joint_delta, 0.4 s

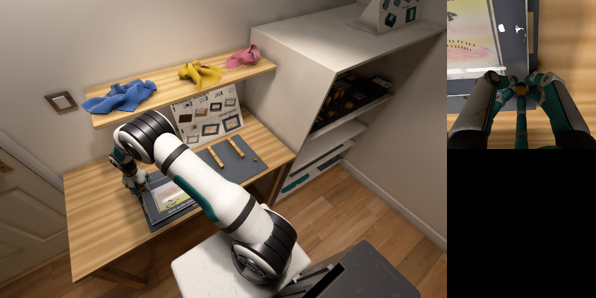R joints -23 58 82 0 39 -9, 618 242 46, 0 0 -100, 85 52 0, 30, tips 0 -24 146, 22 -8 146, 14 18 147, -13 19 147, -22 -7 147. Torso joints 769. Base. Head -32 50. Camera 9 148 910, 54 -34 -77, -53 -85 0

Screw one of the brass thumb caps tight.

R499500499497503018501t500500500i500500499m500500500r500500499l500500500 B500500500 E501500
